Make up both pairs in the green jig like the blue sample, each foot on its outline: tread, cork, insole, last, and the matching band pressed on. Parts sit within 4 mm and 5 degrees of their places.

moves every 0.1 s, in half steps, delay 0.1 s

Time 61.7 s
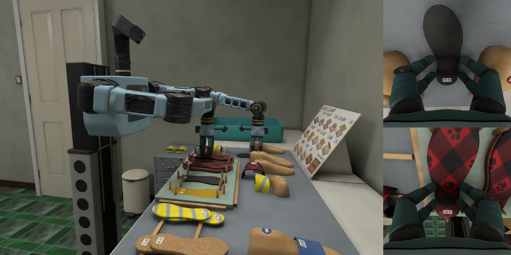C510 R517575510499600500483500401040t518473631i519530631m481527631r481474631e488517439 L581582541500600500527500596044t518531631i519470631m481469631r481531631e513513573

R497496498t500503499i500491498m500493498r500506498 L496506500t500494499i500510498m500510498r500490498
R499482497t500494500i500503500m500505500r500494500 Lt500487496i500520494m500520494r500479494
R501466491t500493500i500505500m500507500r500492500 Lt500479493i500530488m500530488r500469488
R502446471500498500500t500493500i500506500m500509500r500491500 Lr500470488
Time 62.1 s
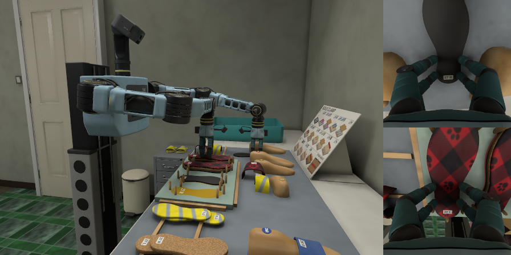C510 R516575510500600500483500401041t518472630i519529631m481527631r481473631e488517439 L581584542500600501527499596032t518527630i519478629m481477630r481527630e513514572

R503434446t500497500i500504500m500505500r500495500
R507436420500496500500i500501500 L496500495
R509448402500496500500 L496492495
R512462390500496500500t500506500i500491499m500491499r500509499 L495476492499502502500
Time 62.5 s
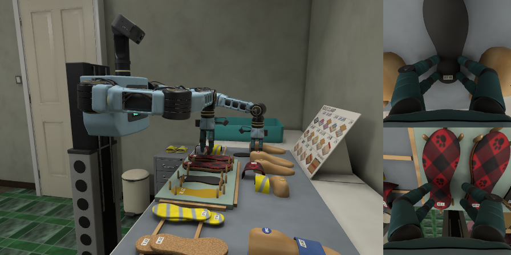C510 R517565503500600501484501401052t518466631i519534631m481534631r481466631e487513432 L581584542500600500527500596030t518526630i519480629m481478629r481526630e513514572

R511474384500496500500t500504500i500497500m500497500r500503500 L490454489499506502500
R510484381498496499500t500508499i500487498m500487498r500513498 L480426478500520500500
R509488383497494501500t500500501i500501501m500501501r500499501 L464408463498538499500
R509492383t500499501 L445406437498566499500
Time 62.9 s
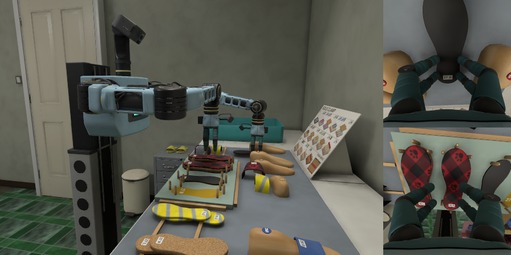C510 R519560485500600501487501401042t518471630i519528630m481529630r481471630e483511417 L581578540500600500531500595030t518526630i519479630m481477630r481526630e512511574

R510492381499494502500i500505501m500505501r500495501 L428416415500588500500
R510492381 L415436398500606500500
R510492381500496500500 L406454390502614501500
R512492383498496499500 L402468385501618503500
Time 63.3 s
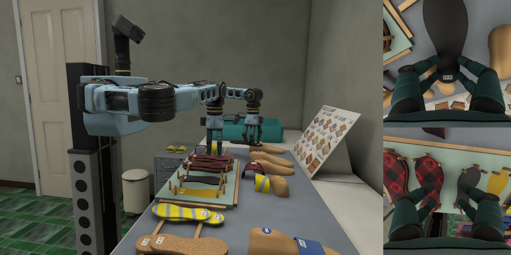C510 R521559466500600501490501401044t518470631i519530631m481530631r481470631e476510404 L571564528501600500568500573030t518526630i519479630m481477630r481526630e511505578

R512494383498494499500 L402476385501620503500
R512494383 L402480385499622502500e509488456
R511492384498496499500 L402480385499622502500e508488449
R511492384498496499500 L400480384499620502500e508490437
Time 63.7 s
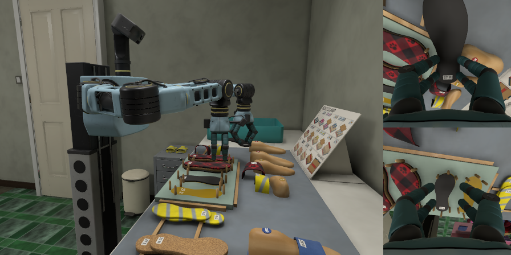C510 R523558446500600501493501400044t518470631i519530631m481531631r481470631e467510394 L555560509500600500599500514030t518526630i519479630m481477630r481525630e512502573

R511492384498496499500 L402480385500620500500e508494427
R511492384497494501500 L402482385500620500500e504494422
R511492384 L404480386497618501500e502496414
R511492384498494499500 L402480388499618502500e495492412
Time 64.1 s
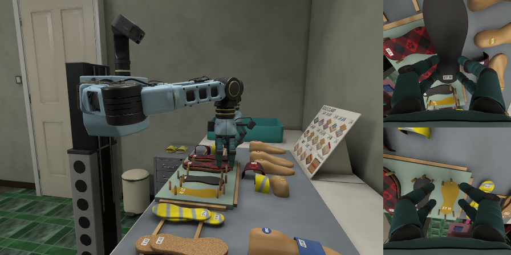C510 R525557427500600501495501400044t518470631i519530631m481531631r481470631e459509388 L539557490500600501585500447030t518526630i519479630m481477630r481525630e514501562

R510492386 L406482390499616502500
R510492393498496499500 L413484401500606500500
R508492404500496500500 L425486416497592501500
R507494424 L444488439497568501500
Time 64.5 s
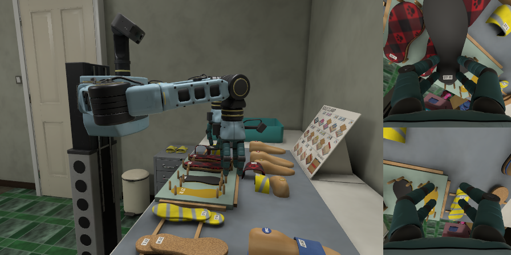C510 R527556407500600501498501400044t518470631i519530631m481531631r481470631e454509385 L524554471500600501534501406030t518526630i519479630m481477630r481525630e512499547

R504494448 L461492460497548501500
R502496473 L478494479
hold
L497498498
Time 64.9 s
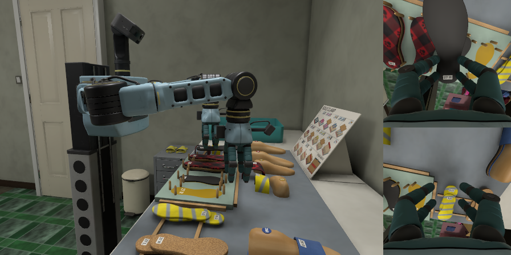C510 R529555397500600501499501400044t518470631i519530631m481531631r481470631e453508384 L516552462500600500502500400030t518526630i519479630m481477630r481525630e510499539

hold
hold
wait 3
R499498506 L500500507500502500500
hold
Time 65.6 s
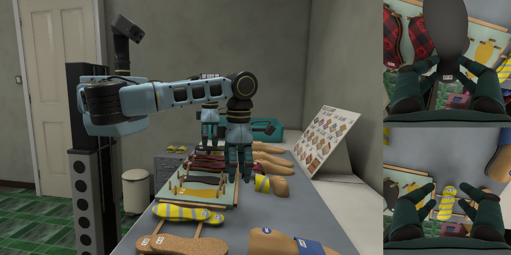C510 R529555396500600501499501400044t518470631i519530631m481531631r481470631e453508384 L516552462500600500501500400030t518526630i519479630m481477630r481525630e510499539

hold
hold
hold
hold
B500498491
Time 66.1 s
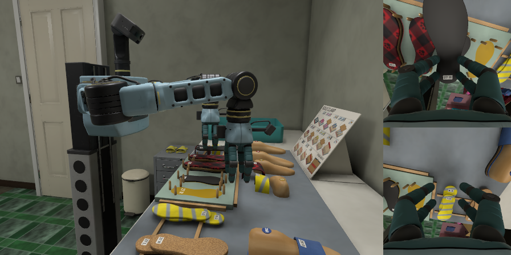C510 R529555397500600501499501400044t518470631i519530631m481531631r481470631e453508384 L516553462500600500500500400030t518526630i519479630m481477630r481525630e510499539

B501495475
B501492457
B501490445
B501489439
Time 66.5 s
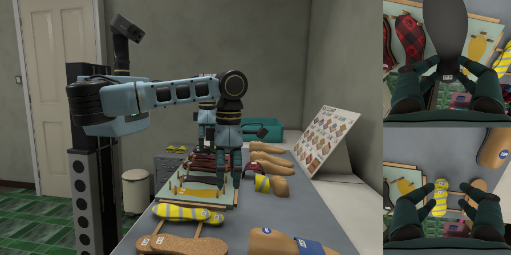C510 R519555385500600501490501400044t518470631i519530631m481531631r481470631e445508380 L512553451499600500491500400030t518526630i519479630m481477630r481525630e512499531

B502490440
B501491448
B501493462
B500496481
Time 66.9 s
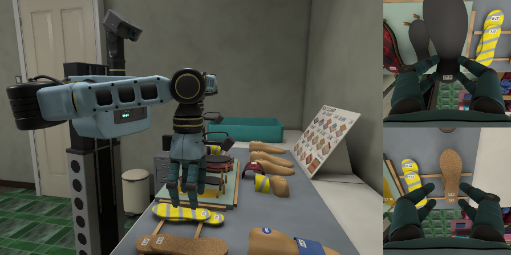C510 R496555364500600501474501403044t518470631i519530631m481531631r481470631e422508372 L501553431500600500475500403030t518526630i519479630m481477630r481525630e515499509

hold
hold
hold
hold
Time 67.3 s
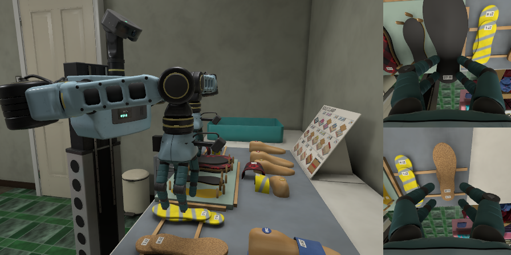C510 R494555363500600501472501404044t518470631i519530631m481531631r481470631e418508371 L499552430500600500473500404030t518526630i519479630m481477630r481525630e515499505

hold
hold
R500498504
hold
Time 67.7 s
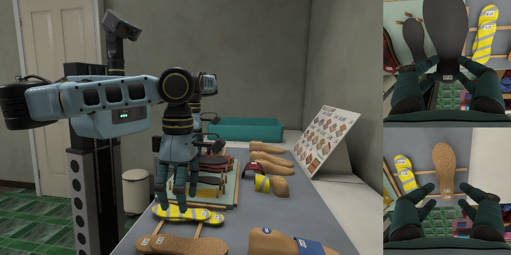C510 R493555363500600501472501404044t518470631i519530631m481531631r481470631e418508371 L499553429500600500473500404030t518526630i519479630m481477630r481525630e515499505

hold
hold
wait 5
R498502503 L497502505
R498522503 L485524512500498500500
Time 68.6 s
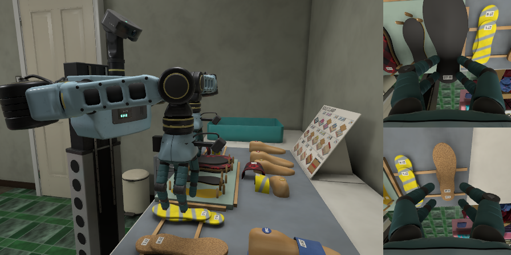C510 R494555363500600501472501404044t518470631i519530631m481531631r481470631e418508371 L499553430500600500473500404030t518526630i519479630m481477630r481525630e515499505

R498548503 L473552516500496500500
R501580503 L476586516
R501602503497500501500 L485608509
R499602502 L493610507
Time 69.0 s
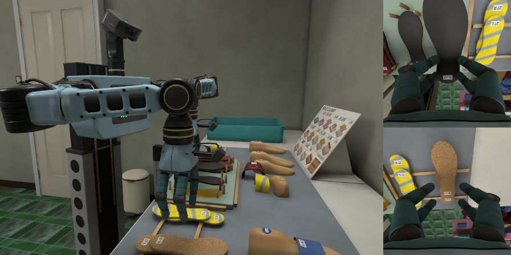C510 R493560363500600501472501404044t518470631i519530631m481531631r481470631e417511371 L497558431500600500474500403030t518526630i519479630m481477630r481525630e515502505

R498588503 L497594505
R498560503 L498566503
R497538505t500506500i500494500m500494500r500506500 L500542504
Rt500503499i500497499m500497499r500503499 L501522503
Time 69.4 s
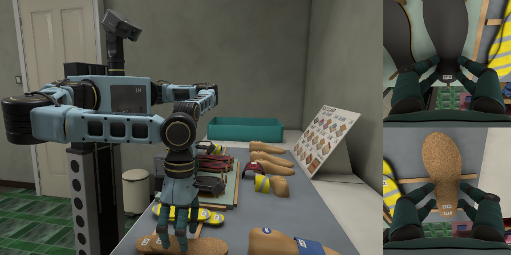C510 R493577363499600500472500404044t518470631i519530631m481531631r481470631e418516372 L496576432500600500474500403030t518526630i519479630m481477630r481525630e515510505

R499508502t500510498i500486497m500486497r500514497 Li500524489m500526489r500473489
Rt500505500i500495500m500495500r500505500 L499514502t501488497i500517494m500519494r500480494
L499510502t501497500i500503499m500505499r500494499
Rt500503500i500495500m500495500r500504500 L499494502t501505501i500492501m500494501r500505501
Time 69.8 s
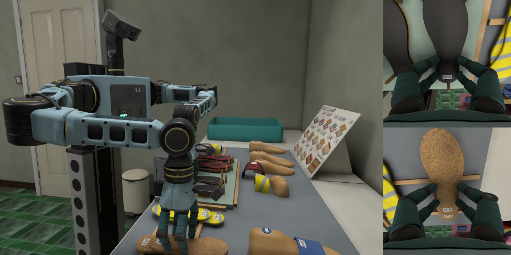C510 R493579363500600500472500404033t518475630i519525630m481525630r481477630e418517372 L496577432500600499474499403030t518525630i519479630m481477630r481524630e516510505

R500504500t500511497i500482495m500483495r500516495 L501470503t501506501i500490501m500492501r500507501
R500500500t500519493i500471488m500471488r500527489 L502432504t501506502i500489502m500491501r500508501
R499494502t500521492i500468486m500468486r500530486 L508396510t500503501i500494501m500492501
R500482504 L534388533501498498500i500498500m500497500r500502500
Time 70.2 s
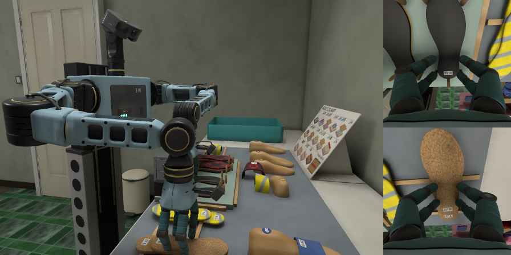C510 R493579363500600500472500404033t518476631i519525631m481524631r481477631e418517372 L496573432499600499475499403043t519530631i519471631m481471631r481529631e516509505

R499466513 L564398561t500505500i500494500m500494500r500506500
R501452536 L591430589t500509500i500491500m500492500r500508500
R504446559 L609460605500498500500
R505450579 L618488613502496501500
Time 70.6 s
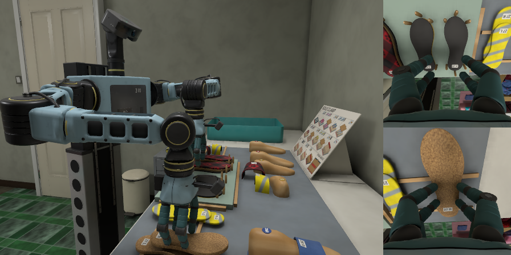C510 R493575365500600500472500404033t518476631i519525631m481524631r481477631e417515371 L504557439500600499475499403053t519535631i519465631m481465631r481535631e520501515

R506462589 L623504614
R505472595 L622512615
R507480599 L622514615501498498500
R506482600 L620514614501496498500
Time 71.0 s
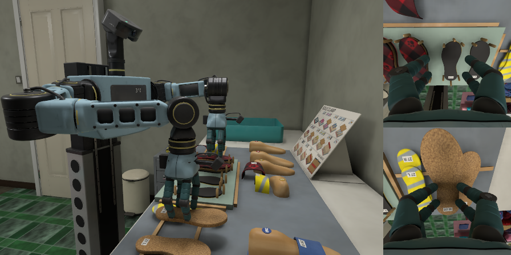C510 R495568378500600499472499404033t518476631i519525631m481524631r481477631e418514372 L524556457499600499477499403063t519540631i519460631m481460631r481539631e525502534

R506484600 L620514614
R506486600e531494510 L620516614
R505486597 L620514614501498498500
R505486597 L621514613501496498500
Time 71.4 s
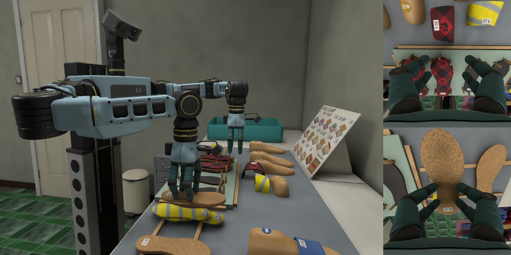C510 R496565395500600499472499404033t518476631i519525631m481524631r481477631e423513373 L544559475500600499478499402063t519540631i519460631m481460631r481539631e526504550

R504486599 L621514613
R504486599 L619514611
R504486599 L617514610501498498500
R505490597 L612514604501498498500
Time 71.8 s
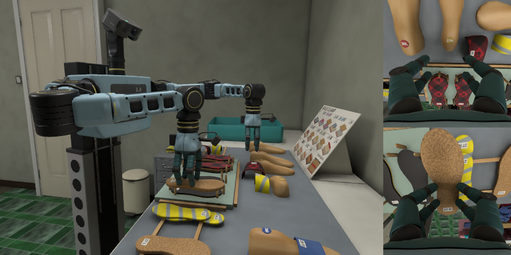C510 R497563411500600499472499404033t518476631i519525631m481524631r481477631e430513376 L565561494499600499480499402063t519540631i519460631m481460631r481539631e524505559

R505496595 L601516595501496498500
R504508578 L579524575
R501520555 L554530550
R500524531 L528532527
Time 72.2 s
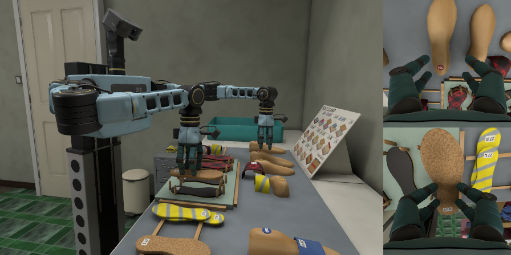C510 R499562426500600499472499404033t518476631i519525631m481524631r481477631e438513380 L582564510499600499482499402063t519540631i519460631m481460631r481539631e524507560

R497522512 L511528509
R498514503 L502518501
R497508501501498498500
hold
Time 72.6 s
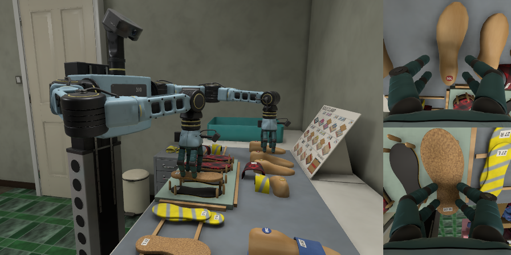C510 R499566430499600499472499404033t518476631i519525631m481524631r481477631e440515382 L586569513500600500482500402063t519540631i519460631m481460631r481539631e524509559

L496500500
hold
hold
hold
hold
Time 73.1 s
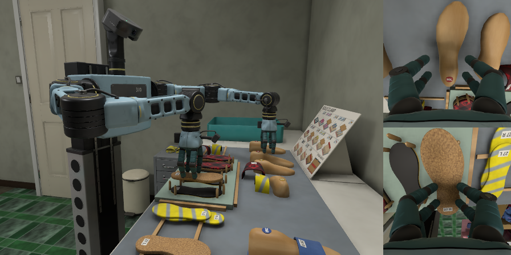C510 R499567430500600499473500404033t518476631i519525631m481524631r481477631e440515382 L586570513500600500482500402063t519540631i519460631m481460631r481539631e524509559

hold
R496500495 L495498497
hold
hold
L497498498
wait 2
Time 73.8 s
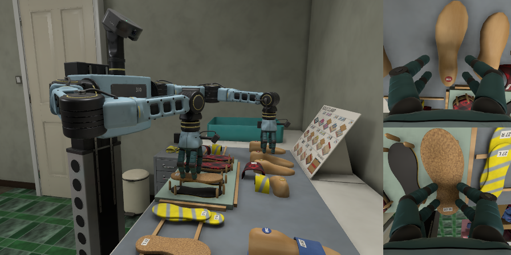C510 R499567430500600499473500404033t518476631i519525631m481524631r481477631e440515381 L586570513500600500482500402063t519540631i519460631m481460631r481539631e524509559

R497514501502502501500 L497520498
R497530501 L497544498
R497544501 L497562498
R497548501 L498566499
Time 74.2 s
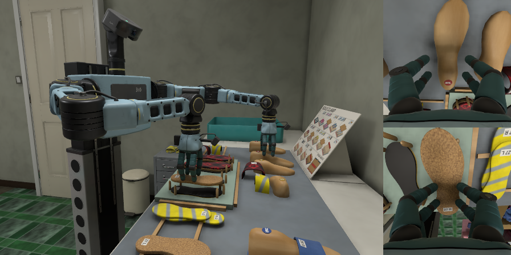C510 R499570430500600500472500404033t518476631i519525631m481524631r481477631e440516381 L586574513500600500482500402063t519540631i519460631m481460631r481539631e524510558

R496540500 L498554499
R496530500 L496536500t500495500i500506500m500506500r500494500
R496518500 L496518500t500489500i500512500m500512500r500488500
Rm500469486r500529487 L496508500t500488500i500512500r500488500
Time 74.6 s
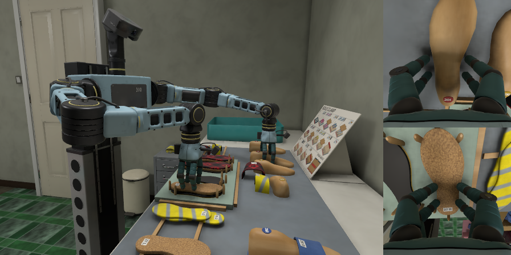C510 R499576430499600500472500404033t518476631i519525631m481524631r481477631e439519382 L586583513500600500482500402059t519538631i519462631m481462631r481537631e524514557

Rt500514495i500476491m500477491r500521492 Lt500488500i500512500m500512500r500488500
R497496501t500503499i500492498m500493498r500505498 Lt500497499i500507499m500506499r500494499
R498484499t500495500i500504500m500505500r500493500 Lt500489497i500520495m500519495r500481495
R499468494t500493500i500506500m500507500r500491500 L497498501t500481494i500533489m500531489r500470489
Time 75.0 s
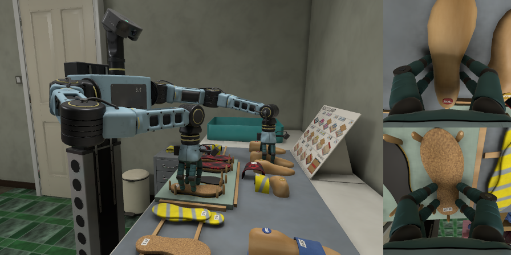C510 R498577430500600500472500404033t518475631i519525631m481524631r481477631e439520382 L586583512500600500482500402048t519532632i519467632m481468632r481532632e524514557

R493454470500498500500t501493500i500508500m500508500r500491501 L496484500t500479493i500534488m500532488r500467488
R485448444t500496500i500505500m500505500r500495500 L487464499
R481456417500496500500t500499500i500502500m500501500r500499500 L464436497t500480494e493468534
R476468403500494500500e439480465 L436420498
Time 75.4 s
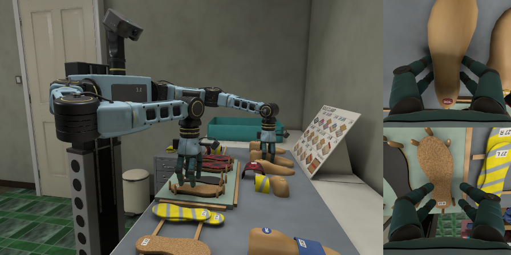C510 R498570424500600500473500404046t519469631i519531631m481531631r481469631e437517380 L585581512500600500482500402046t518530630i519468631m481469631r481531631e524514558

R474478394500494500500t500501500e436484467 L405420498
R475484393500494500500e440482472 L382432497
R476488391500494500500 L366448497
R476490391500494500500 L358460497e466490566
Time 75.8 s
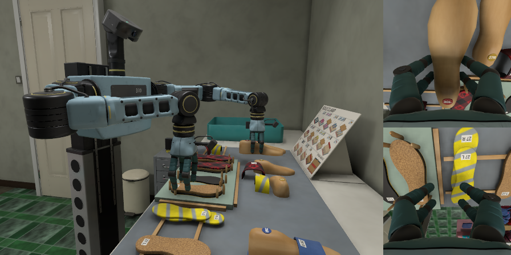C510 R494566407500600501476501403045t518469631i519531631m481530631r481469631e426514374 L570569512501600500482500402046t518530630i519468631m481469631r481531631e521508569

R477488389498494499500 L355468495e467490557
R476488391498494499500 L352472495e468492551
R474490390497494501500 L351474494e470496545
R474490390497494501500 L352476495e473494535
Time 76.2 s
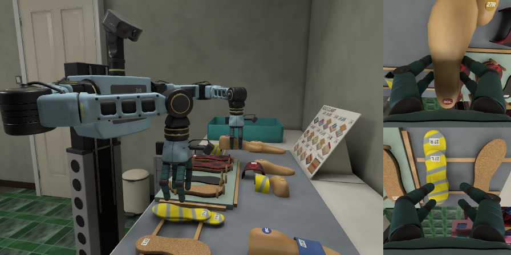C510 R490564389500600501480501402045t518469631i519531631m481530631r481469631e416512371 L546564511501600500482500402046t518530630i519468631m481469631r481531631e515507580

R476492391497494501500 L358478497
R477494396498494499500 L368484496
R482508418 L393498497
R487520445 L421512498
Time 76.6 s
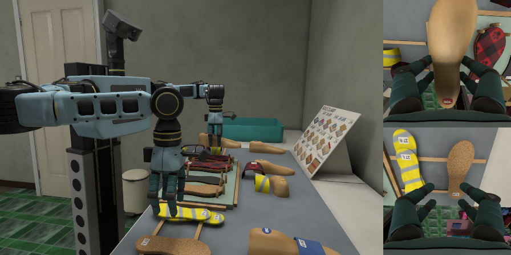C510 R487563371500600501483501401045t518469631i519531631m481530631r481469631e410511370 L524561510501600500482500402046t518530630i519468631m481469631r481531631e510506586

R492526471 L455520500
R495524490 L478522501
R498516499 L493516500
R499508502
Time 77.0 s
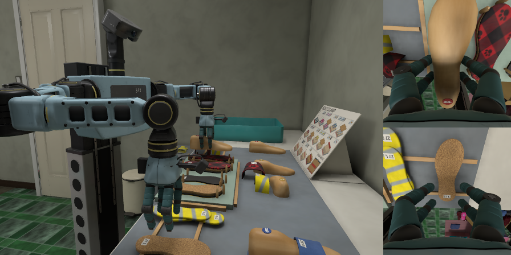C510 R485567366500600500484500401045t518469631i519531631m481530631r481469631e409512370 L516564510500600500482500402046t518530630i519468631m481469631r481531631e510507586

R499504502500500500500 L497502501
hold
hold
hold
hold
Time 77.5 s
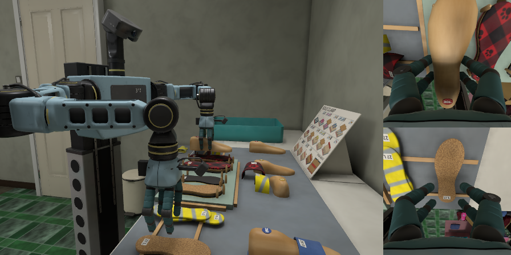C510 R486568366500600500484500401045t518469631i519531631m481530631r481469631e409512370 L516565510500600500482500402046t518530630i519468631m481469631r481531631e510507586

hold
L499498502
R498498503
hold
L498498503
hold
L499498502
hold
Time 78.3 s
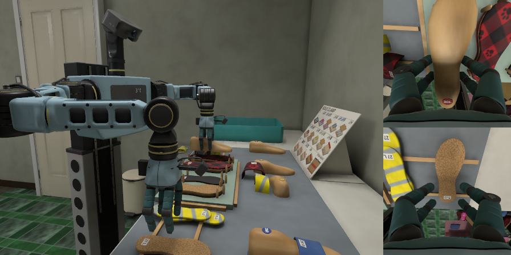C510 R486568366500600500484500401045t518469631i519531631m481530631r481469631e409512370 L516565510500600500482500402046t518530630i519468631m481469631r481531631e510507586

R497502501 L499500502
R497522501 L497510501
R497544501 L496520502
R499562502 L496528502
R499564502 L498530503499500502500t501481495m499532488r499468488
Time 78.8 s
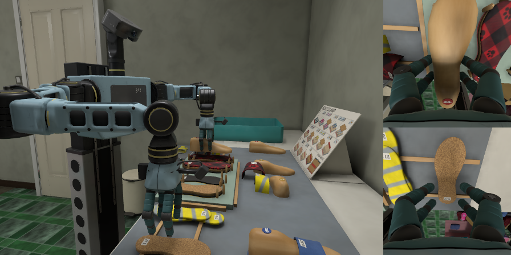C510 R485571366500600500484500401045t518469631i519531631m481530631r481469631e409513370 L516567510500600500482500402046t518530630i519468631m481469631r481531631e510508586

R499552502498498499500 L499528502
R497536501t500506500i500494500m500494500r500506500 L499522502
Rt500502500i500497500m500497500r500503500 L497514501
R498508499t500509498i500486497m500487497r500513497 L497508501t500486497i499526492m499524492r499475492
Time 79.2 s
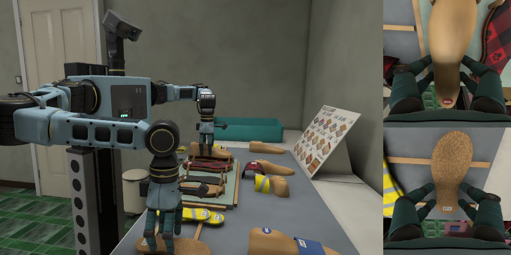C510 R486581366500600500484500401043t518470631i519530631m481530631r481470631e409516370 L516572510499600500482500402046t519531630i519468631m481469631r481531631e510509586

Rt500505500i500495500m500495500r500505500 Lt500495499i500509498m500509498r500491498
L500496500t500501500i500499500m500499500r500501500
Rt500500501i500498500 L500478500t500503500i500497500m500497500r500503500
R497502501t500508498i500485496m500486496r500514496 L500458500t500504500i500496500m500496500r500504500
